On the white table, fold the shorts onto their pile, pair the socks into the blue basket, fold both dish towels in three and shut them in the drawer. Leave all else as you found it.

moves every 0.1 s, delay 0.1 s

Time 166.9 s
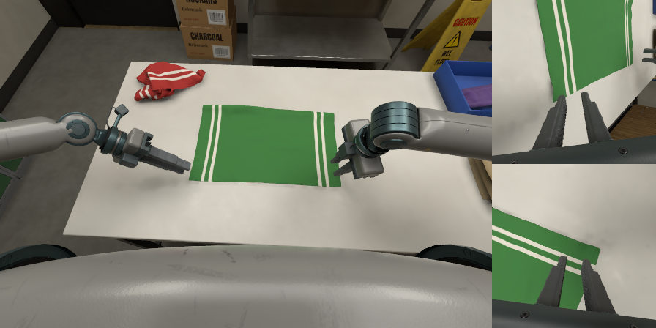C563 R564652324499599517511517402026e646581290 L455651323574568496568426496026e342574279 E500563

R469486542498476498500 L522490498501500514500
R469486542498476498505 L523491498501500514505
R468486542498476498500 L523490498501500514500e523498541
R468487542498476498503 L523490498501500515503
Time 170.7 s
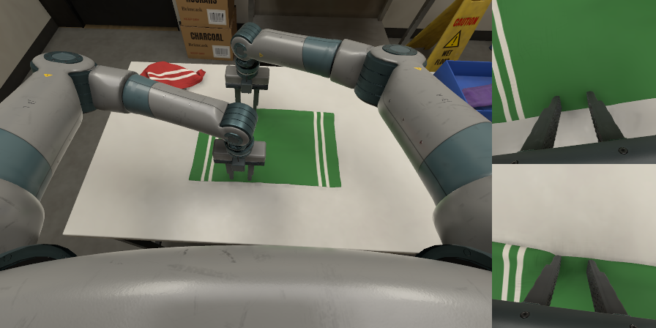C563 R499665388499600500600501493044e568582340 L494665323500600501600500493044e412583337 E500563

hold
L500502499
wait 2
R501503498500500500490 L500502499500500500490
hold
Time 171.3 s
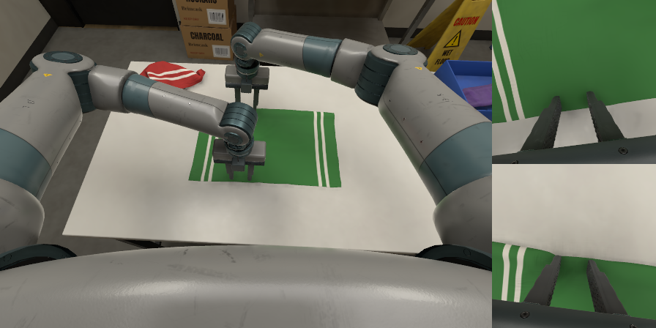C563 R499665387499600500600501493044e568582339 L494665323500600500600500493044e412583336 E500563

R501502499
hold
R501502499500500499490 L500502499500500500490
R501502499500500499490 L500502499500500500490
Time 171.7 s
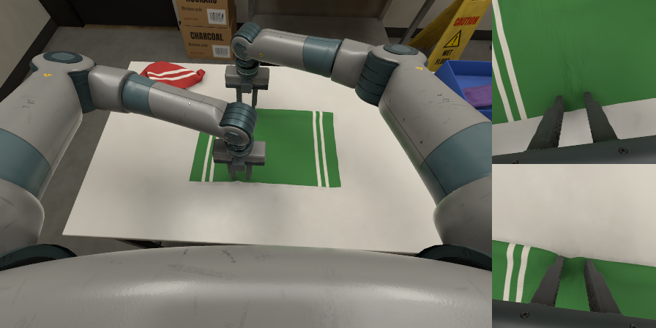C563 R499665387499600500600501493025e569582339 L494665323500600500600500493025e412583336 E500563

R501502499500500499490 L500502499500500500490
R501502499500500500490 L500502499500500500490
L500502499500500500490
L500502499500500500503
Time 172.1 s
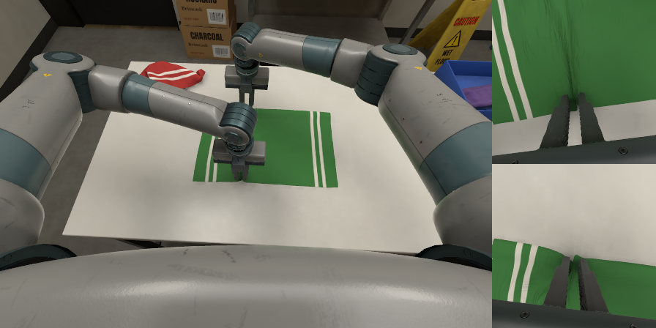C563 R499665387500600500600500493015e568582339 L494665323500600500600500493015e412583336 E500563

R501503499500500500492 L500502499500500500493
R501502499500500500492
R501502499500500499503
hold
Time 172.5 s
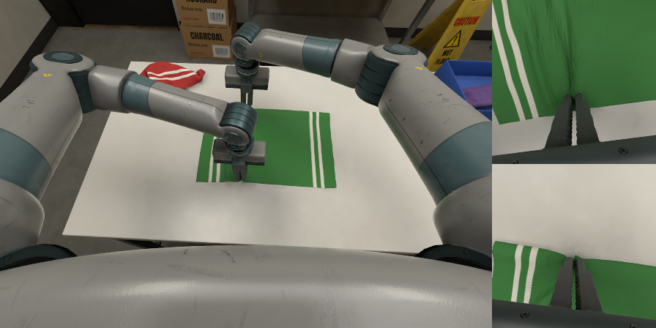C563 R499665387499600500600501493006e569582339 L494665323500600500600500493007e412583336 E500563

R501502499500500500495
hold
hold
hold
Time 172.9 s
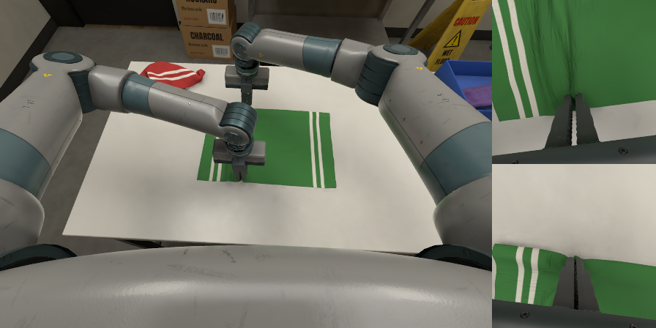C563 R499665387499600500600501493002e569582339 L494665323500600500600500493007e412583336 E500563

hold
hold
R502503499
hold
R501502499
hold
hold
hold
hold
hold
hold
hold
L500503499
hold
L500502499
hold
R501503499
hold
R501502499
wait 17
R502503499
hold
R501502499
hold
hold
hold
hold
hold
hold
hold
hold
hold
hold
hold
hold
hold
R504495499500500499500 L503494499
R508486498 L506485499
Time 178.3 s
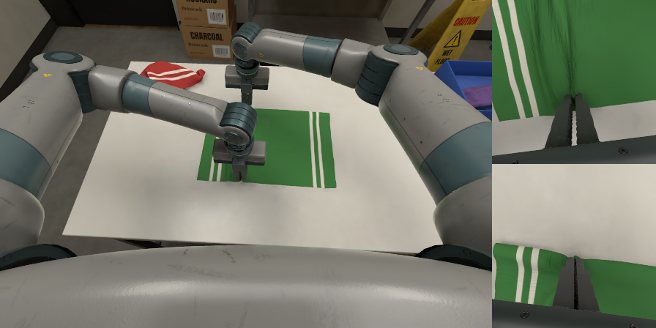C563 R499665387499600500600501493002e569582339 L494665323500600500600500493007e412583336 E500563

R513474498 L512473498500501500495
R517464498499500499500 L517463497
R522460497 L523460496
R528461497 L528461496
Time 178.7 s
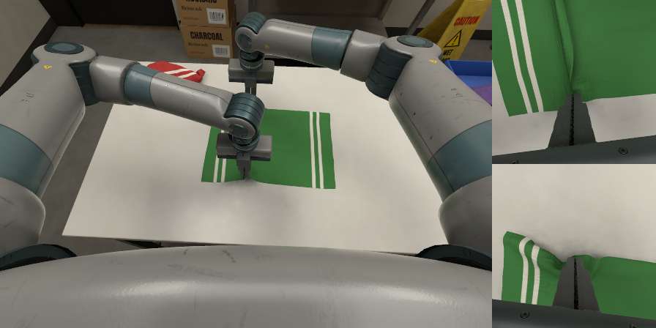C563 R503657386500600500600500493002e573578339 L498657322500600500600500493002e415580338 E500563

R531463497 L531463496
R534464497 L533465496e534480510
R535465497500500500500 L535465497e536479509
R535465496 L535466496e536478508
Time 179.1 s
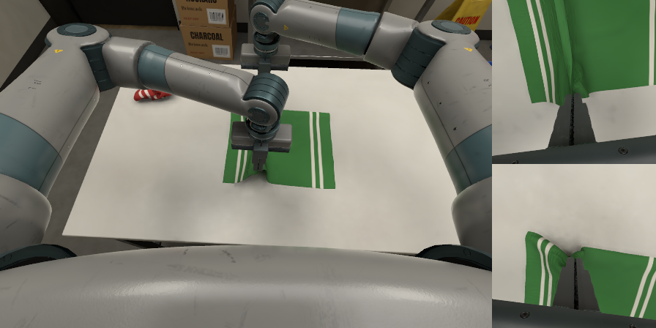C563 R512646386501600500600499493002e582571339 L507646321500600500600500492002e425574341 E500563

R536467496 L536467496
R537468496 L537468495
R537468496 L538469496
R537470496 L537470496
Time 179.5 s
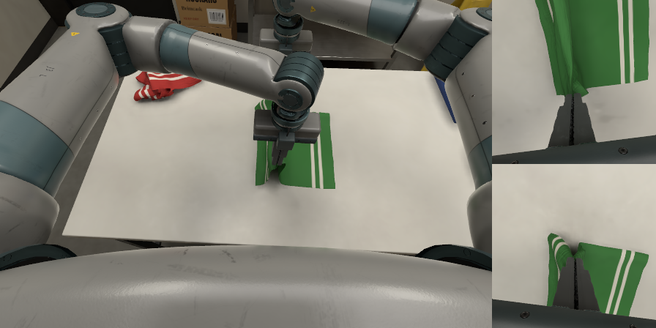C563 R525634385500600500600500493002e594565337 L520634320500600500600500492002e437567344 E500563

R531474497 L531475496
R523480497 L524481496
R513488498 L514488498
hold
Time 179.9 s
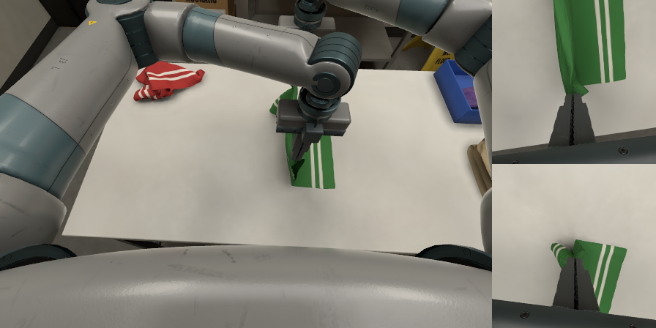C563 R534627384500600500600500493002e602561334 L529627319500600500600500492002e448562344 E500563

R501497499
hold
hold
hold
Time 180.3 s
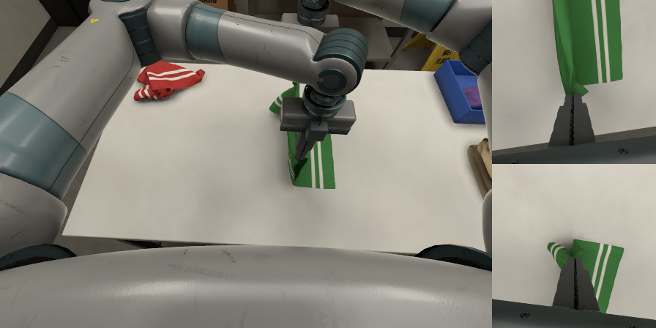C563 R536626384501600500600499493002e604560334 L531626319500600500600500492002e450561344 E500563

hold
hold
R498499499 L498500499
hold
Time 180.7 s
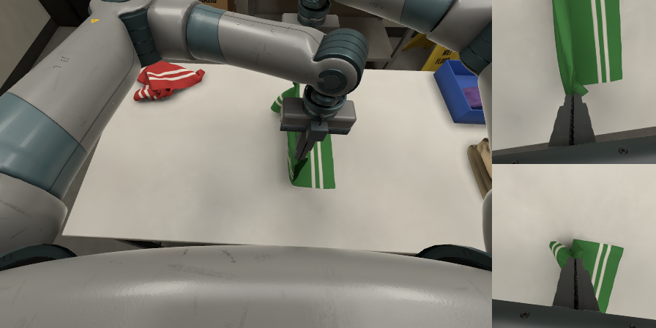C563 R536626384501600500600499493002e604560334 L531626319500600500600500492002e450561344 E500563

L498499499
hold
hold
hold
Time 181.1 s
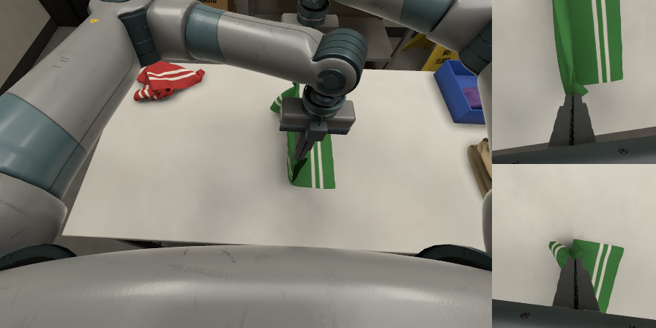C563 R536626384501600500600499493002e604560334 L531626319500600500600500492002e450561344 E500563

hold
hold
R495503499500500499500 L495503499500500498500
R491507499500500498500 L491507499500499496500
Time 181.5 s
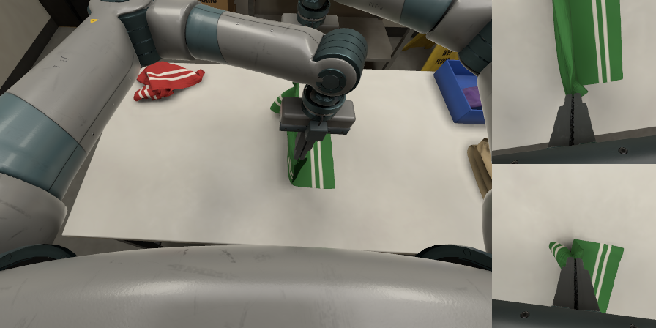C563 R536626384501600500600499493002e604560334 L531626319500600500600500492002e450561344 E500563

R485513500500500496500 L485513500500499494500
R480516500500500494500 L481517501499499492500
R478518500500500493500 L479519501499500491500
R477519500500499493500 L478520501499500491500
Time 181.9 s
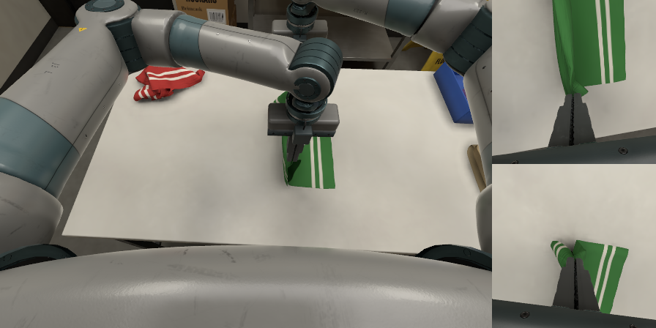C563 R531630385505600499600495493002e599561336 L526630320507600500600493493002e442565344 E500563

R478519500500500493500 L477519500500500492500
R478519500500500493500 L477519499500500492500
R477519500500500493500 L477519500499500492500
R476519500500500494500 L477519501499500491500
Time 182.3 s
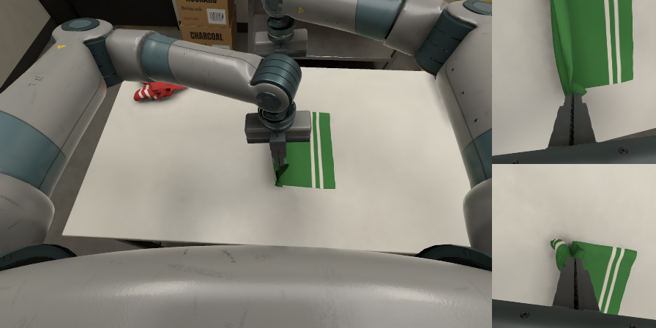C563 R524637385513599499599487493002e588564339 L519637320516599499598484493002e429572342 E500563

R477519501500500493500 L478519501499500491500
R478519501500500493500 L478519500500500491500
R478519500500500492500 L478520500500500491500
R479519500500500492500 L478520500500500490500
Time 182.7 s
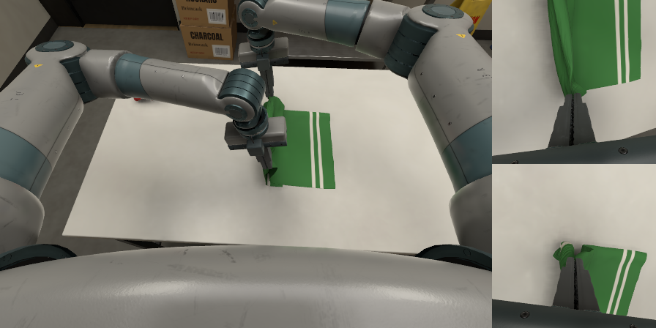C563 R517643385521598498598479493002e576566342 L512643321526597498596474493002e414579338 E500563

R479519500500500492500 L478520500499500490500
R479519501500500492500 L478520500499500489500e452516473
R479519500500499492500 L479519501500500489500
R479518500500499492500 L479519501500500489500
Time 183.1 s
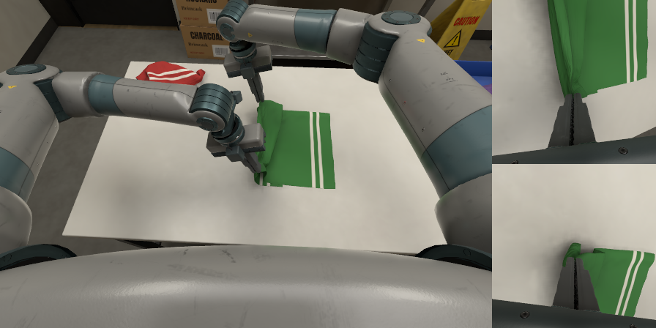C563 R510650386529596497595470493002e563569343 L505650321537593497593463494002e398586330 E500563

R479518500501500492500 L479519501500500489500
R479518501500500491500 L479519501500500489500
R479518501500500491500 L479519501499500489500
R479517501500500491500 L479518500499500489500
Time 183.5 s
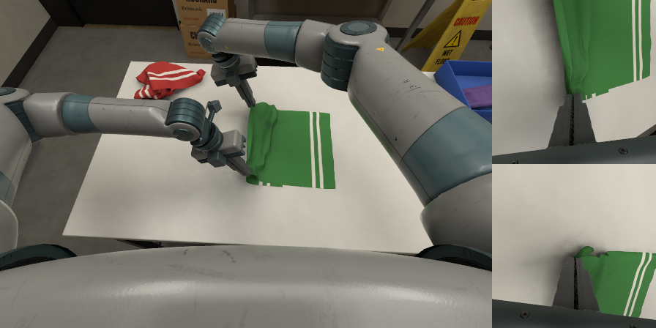C563 R503657386539592497592461493002e548573341 L499657322548588497587452494002e384590320 E500563

R482514500501500493500 L482514500499500490500
R487511499501499494500 L487510500500500493500
L493506500500500496500
R498502499
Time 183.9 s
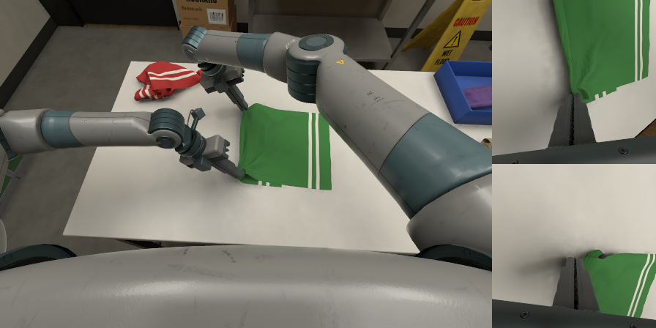C563 R498661387546589497589454493002e531576337 L493661322556583496582444494002e373592310 E500563

R501500499500500500500
R501499499
hold
hold
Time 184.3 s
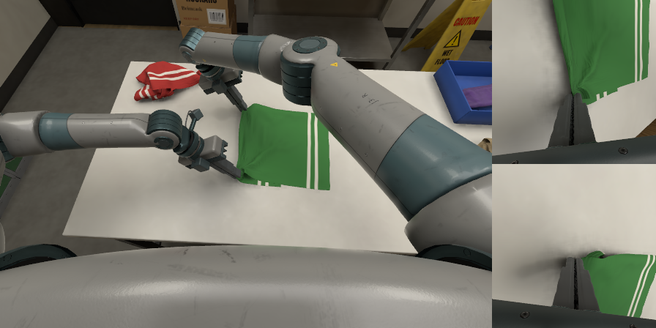C563 R497662387547588497588453494002e528577336 L492662322557582496582442494002e372592309 E500563

hold
hold
R503499498 L503499498
hold
L503499498
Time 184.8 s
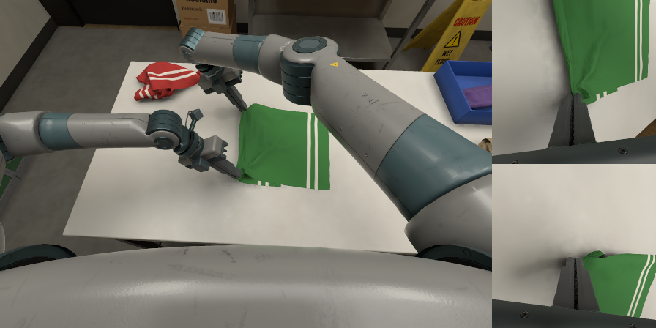C563 R497662387547588497588453494002e528577337 L493662322557582496582442494002e372592309 E500563

hold
hold
hold
R501498499500500500510 L501499499500500500510
R501496499500500500516 L501497499500500500516
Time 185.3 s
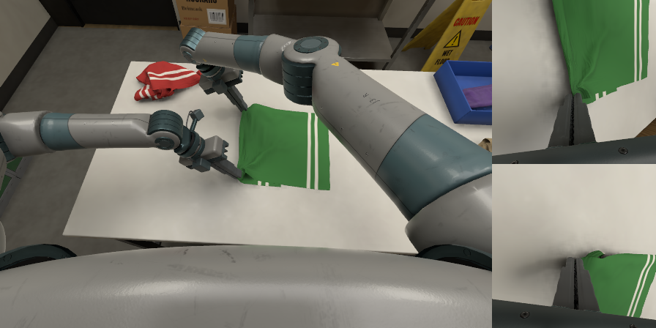C563 R497662387547588497588453494002e529577337 L493662322557582496582442494002e372593309 E500563

R501494499 L500495499
R500493499 L499493499
R498490499 L497491500
R496487499 L494488500500500501500
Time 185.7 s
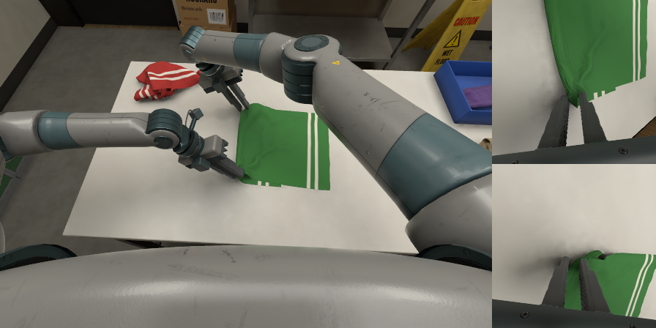C563 R497661387547588497588453494018e529576337 L493660322558582496581442494018e372592309 E500563

R491479499500500504500 L489481500501500507500
R488472499500500507512 L486474500501500513512
R492466499501500510500 L491468499501500517500e517471530
R499464499501500510520 L500465499501500517516e528469537
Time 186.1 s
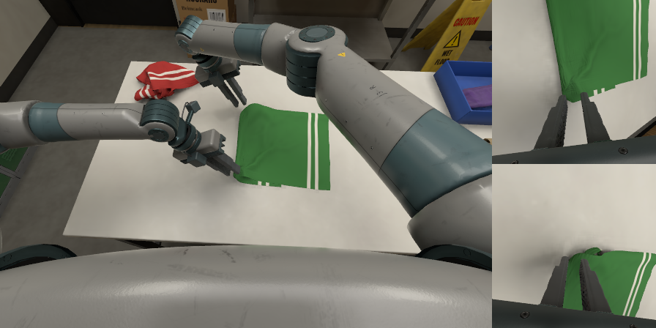C563 R495655387544590497590456494020e531573338 L490656322553585497585447494024e372588311 E500563

R505463498500500510500 L506463499501500517500
R507465498500501509500 L509464499501500516500
R505474498500501507500 L506473499
L503485498500500506500
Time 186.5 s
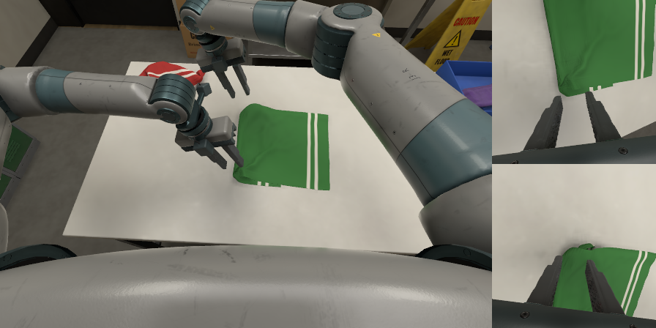C563 R495643387533594498594467493040e542566342 L490643323534594498594466494040e381578323 E500563

L500494498500500503500
hold
L501499499
hold
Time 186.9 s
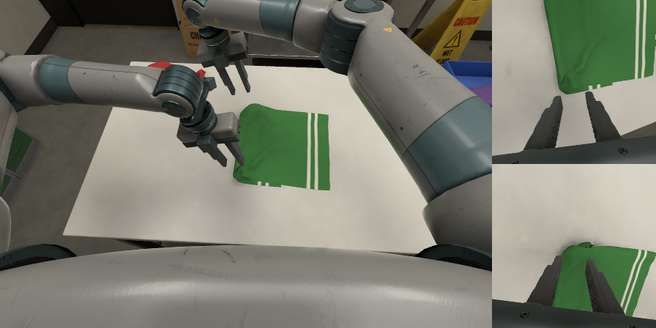C563 R495641387531595498595469493040e546564343 L490641322531595498595469493040e385575327 E500563

hold
hold
R501500499
L501499500
hold
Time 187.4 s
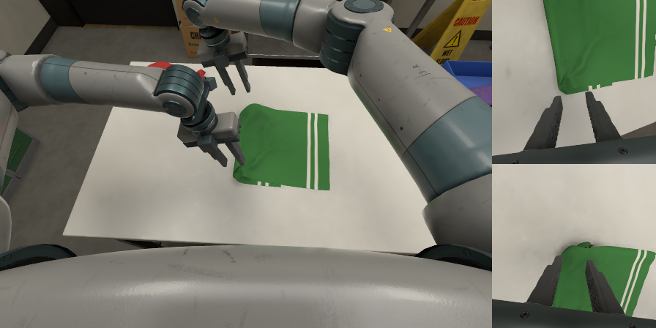C563 R495641387531595498595469493040e545564343 L490641322531595498595469493040e386575327 E500563

hold
L502499499
hold
hold
B499499500
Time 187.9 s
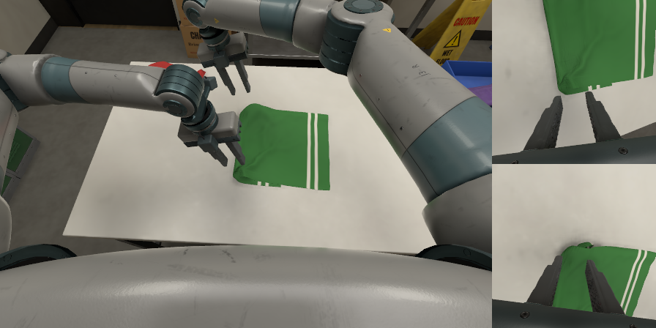C563 R495641387531595498595469493040e545564343 L491641323531595498595469493040e386575327 E500563

B497495500
B494489499
B490483499
R504498498 B486477499
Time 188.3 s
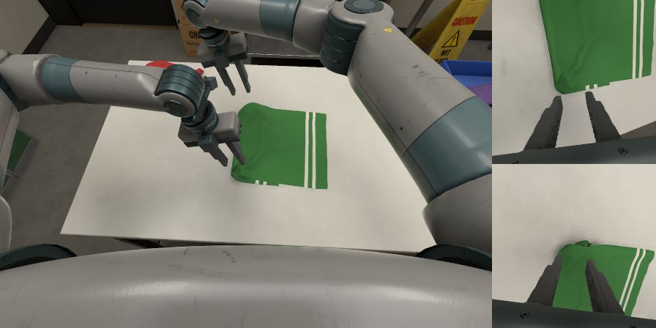C563 R495641387531595498595469493040e546564343 L491641322531595498595469494040e386575327 E500563

L502499498 B483471499
B480466498
B477462498
B474458498
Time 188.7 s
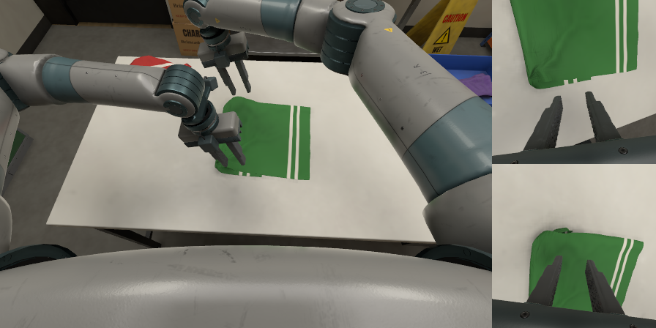C563 R495641387531595498595469493040e544564344 L491641322531595498595469493040e384575328 E500563

B472453497
B470449497
B468446497
B467443497
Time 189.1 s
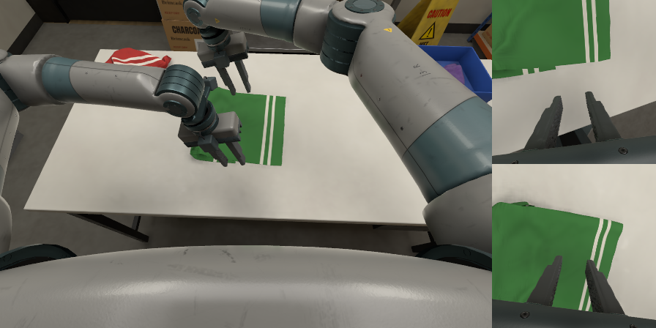C563 R495641387531595498595469493040e546564343 L491641322531595498595469493040e387575327 E500563

B465441497
B464439497
B463438496
B463438496
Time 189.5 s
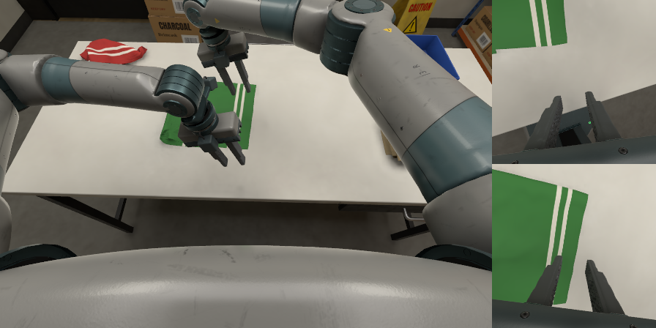C563 R495641387531595498595469493040e546564343 L491641322531595498595469493040e386575327 E500563

B462438496
B463438497
B464438497
B465440497
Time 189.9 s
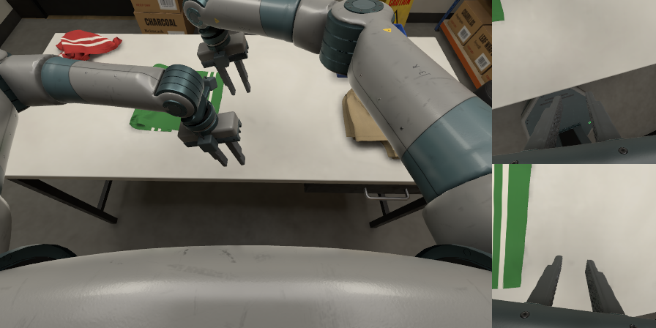C563 R495641387531595498595469493040e545564343 L491641323531595498595469493040e386575327 E500563

B465442497
B467445497
B469448497
B471452497
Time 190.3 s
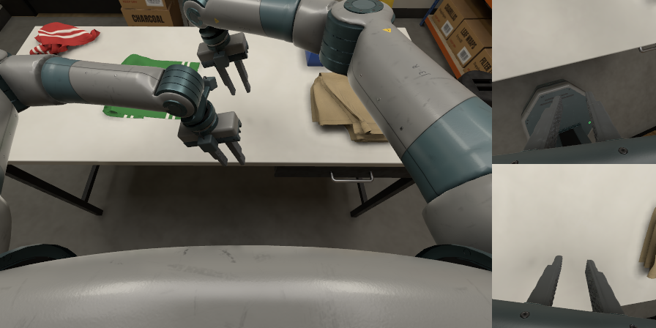C563 R495641387531595498595469493040e542565345 L490641323530595498595469493040e382575329 E500563

B473456497
B476460498
B479465498
B483470498
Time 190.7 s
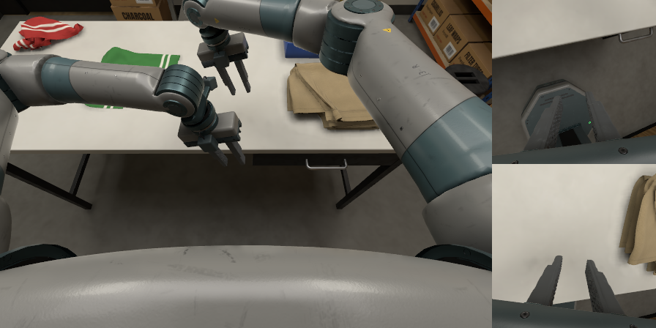C563 R495641387531595498595469493040e543565344 L490641323530595498595470493040e383575329 E500563

B486475499
B489480499
B492486499
B495493500
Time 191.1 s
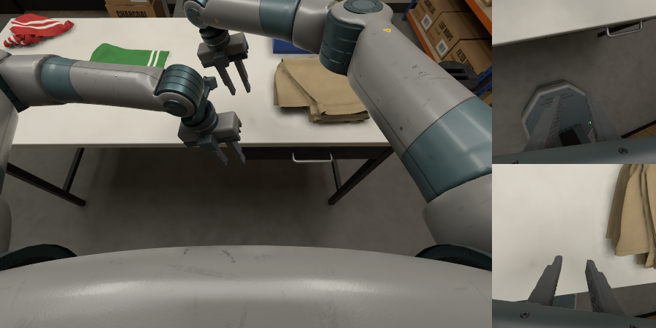C563 R495641387531595498595469493040e544565344 L490641323530595498595470493040e384575328 E500563

hold
hold
hold
hold
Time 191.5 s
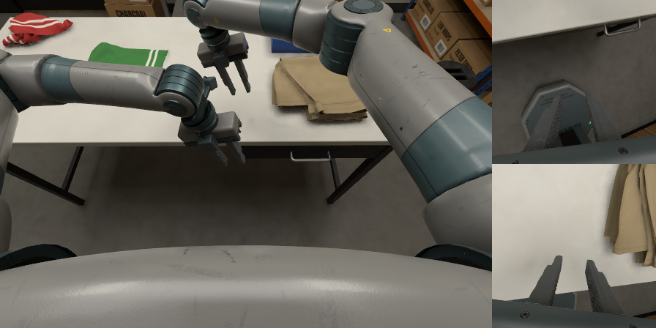C563 R495641387531595498595469493040e546565343 L491641323531595498595469493040e386575327 E500563

hold
R509498494501504501500
R515498490503508503500
R525499484505513504500
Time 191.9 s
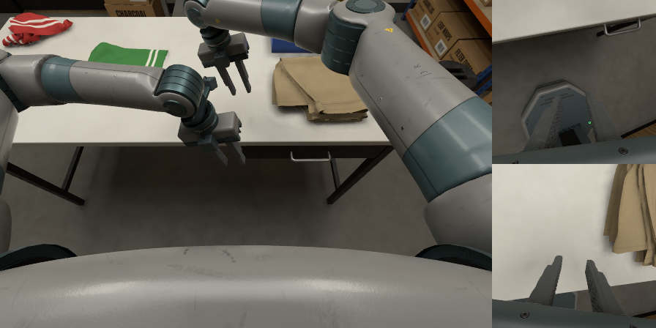C563 R496641387530595498595470491040e546565343 L491641323531595498595469493040e386575327 E500563

R532499480506517506497
R537498477506519507500
R539497476506520507497
R539497476506521507500
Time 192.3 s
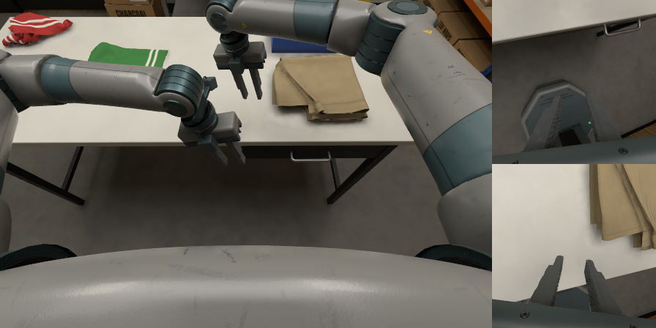C563 R506641381524597500593477472036e563566343 L491641323531595498595469493040e386575327 E500563

R538498476507521507500
R539498476507521507500
R539498476507521507500
R539498476506521507500
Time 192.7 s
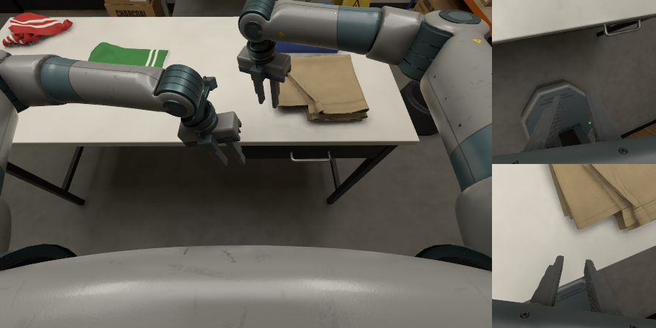C563 R518640373516599503585488449036e583568340 L490641323531595498595469493040e386575327 E500563

R539498477506521507497
R539498476506521507500
R539498477507521507497
R539497477507521507500
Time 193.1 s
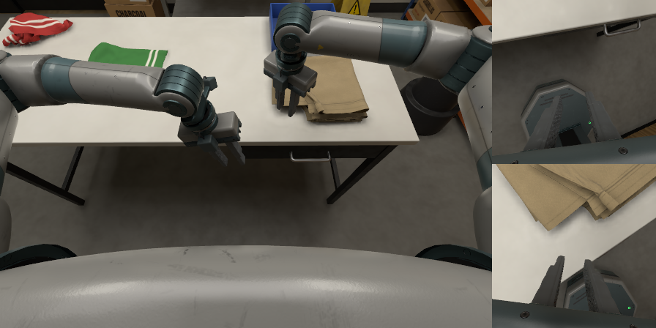C563 R531640366509599508571499430032e602570333 L490641323531595498595469493040e385575327 E500563

R539498477507521506500
R538500476506520506500
R535503476507520506497
R530511475507520507500
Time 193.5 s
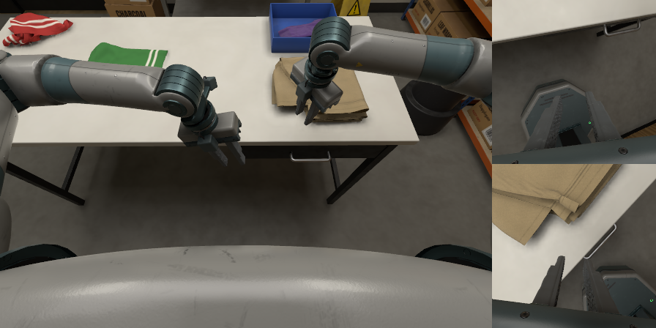C563 R542639360505599514555509417032e618571323 L490641323531595498595469493040e385575327 E500563

R526519474507521507500
R521527473507521507500
R518531472507521507497
R517534472507521507500
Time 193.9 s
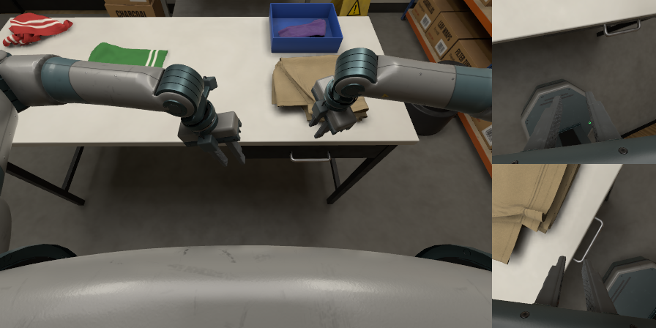C563 R551645352501598521533519408029e630576312 L490641323531595498595469493040e385575328 E500563

R517535473507520506500
R515539478506518506500
R512543485505515505500
R507550496503510503500
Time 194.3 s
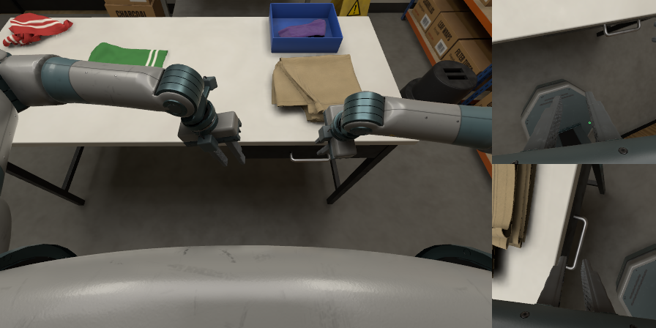C563 R557658343500596529507529405026e637585300 L490641323530595498595469493040e385575328 E500563

R503554506502505502500
R501549511
R500539511
R500523507
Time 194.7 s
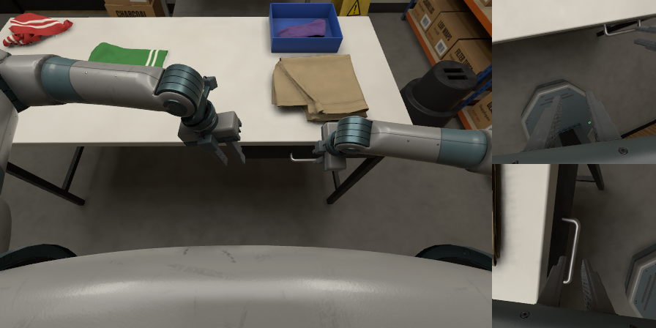C563 R558673344500595531500531405026e637593295 L490641323530595498595469493040e385575328 E500563

R500511502
hold
hold
hold
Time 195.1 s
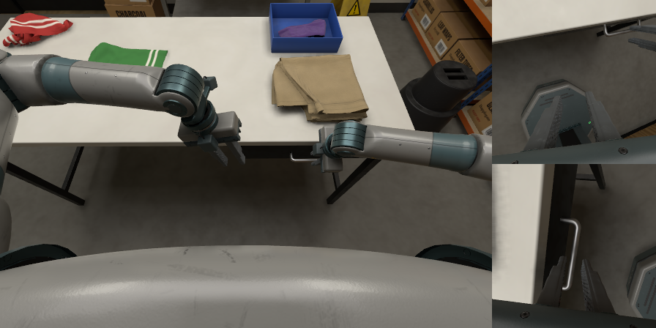C563 R558680346499595531501531405026e635596295 L490641323530595498595469493040e385575328 E500563

hold
hold
R499499500
R497498500
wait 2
R499499500
hold
